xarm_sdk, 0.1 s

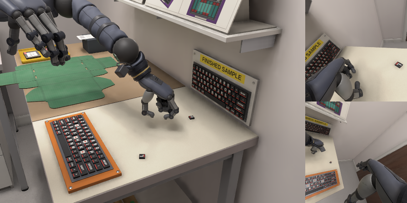R 517 35 313, 0 0 -100, 100 0 0, 96, tips 15 -12 123, 21 106 124, 4 106 125, -13 107 122, -28 104 102. L 675 304 39, 0 -7 -100, -99 -12 1, 15, tips 17 -26 106, 17 -68 108, 6 -43 74, -10 -40 66, -21 -39 59. Base. Camera 891 -382 485, -29 83 -47, 95 32 0
right.set_servo_cartesian([516.6, 34.7, 313.1, -180.0, 0.0, 90.0])
right.set_gripper_position(850)
right.move_thumb(14.9, -12.0, 123.1)
right.move_index(21.1, 105.6, 124.2)
right.move_middle(4.0, 106.3, 125.3)
right.move_ring(-12.5, 106.7, 121.6)
right.move_little(-28.1, 104.4, 102.2)
left.set_servo_cartesian([674.8, 303.9, 38.8, 179.2, -4.0, -82.9])
left.set_gripper_position(133)
left.move_thumb(16.7, -25.7, 106.1)
left.move_index(17.2, -68.0, 107.8)
left.move_middle(6.5, -43.4, 74.4)
left.move_ring(-9.8, -40.2, 66.1)
left.move_little(-21.3, -39.2, 59.5)
base.move(0.0, 0.0, 0.0)

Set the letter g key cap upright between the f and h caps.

right.set_servo_cartesian([516.6, 34.5, 312.9, -180.0, 0.0, 90.0])
left.set_servo_cartesian([714.5, 352.9, 31.6, 179.4, -6.0, -68.9])
left.move_thumb(16.6, -25.5, 106.1)
left.move_index(17.0, -67.8, 108.2)
left.move_middle(6.5, -43.4, 74.6)
left.move_ring(-10.1, -40.2, 66.4)
left.move_little(-21.2, -39.3, 59.3)
